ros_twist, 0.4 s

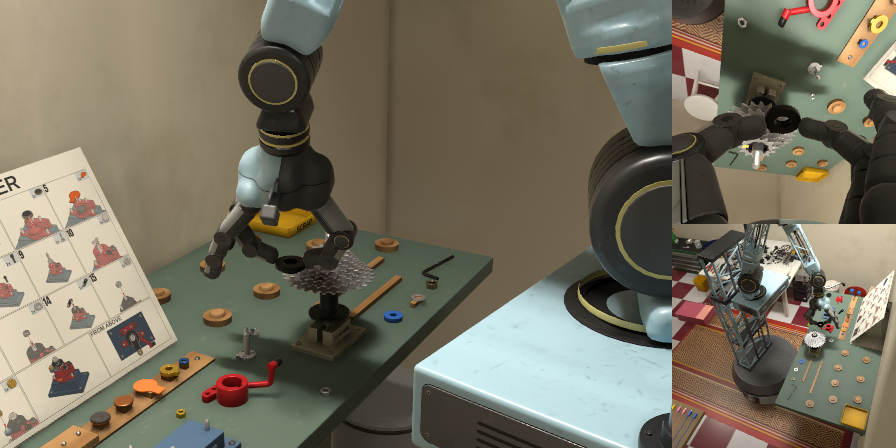R 522 7 153, 17 -21 -96, 88 47 5, 32, tips 0 -30 158, 30 94 176, 0 25 161, -30 95 177. Camera -206 791 618, 60 -72 -36, -77 -64 0

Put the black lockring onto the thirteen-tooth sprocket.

twist: {linear: {x: 0.001, y: -0.054, z: 0.075}, angular: {x: -0.01, y: 0.00, z: 0.96}}
gripper: {position: 0.018}
thumb: {thumb_x: 0.000, thumb_y: 0.000, thumb_z: 0.000}
index: {index_x: 0.000, index_y: 0.000, index_z: 0.000}
middle: {middle_x: 0.000, middle_y: 0.000, middle_z: 0.000}
ring: {ring_x: 0.000, ring_y: 0.000, ring_z: 0.000}
